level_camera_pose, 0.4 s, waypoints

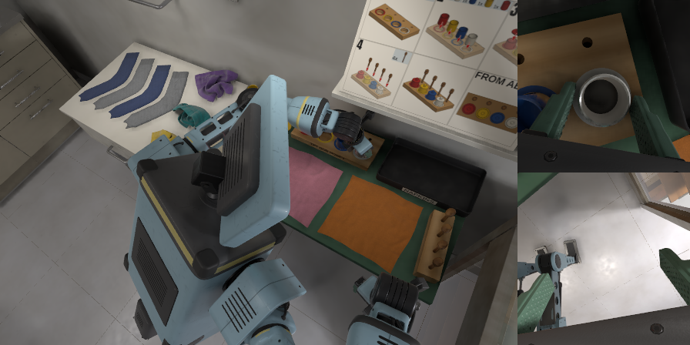R 165 878 98, 0 100 0, 59 0 -81, 110. L 233 956 634, 38 90 21, 47 1 -88, 57. Base. Camera 1813, -13 85 50, 99 15 0
R541720274500600500559500419110 L558739408538590521547501412057 B500500500

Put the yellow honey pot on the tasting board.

L558738408537590521547501412059
